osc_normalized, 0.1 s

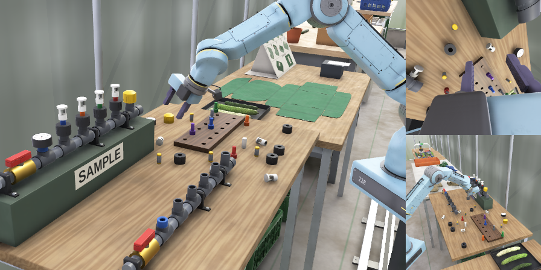R 682 -274 141, 35 -29 -89, 35 -84 41, 54. Base. Camera 1078 882 571, -35 -86 -37, -93 36 5

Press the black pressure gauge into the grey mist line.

[-0.017, -0.147, 0.000, -0.146, 0.094, 0.185, -0.50, 0.000, 0.000, 0.000]
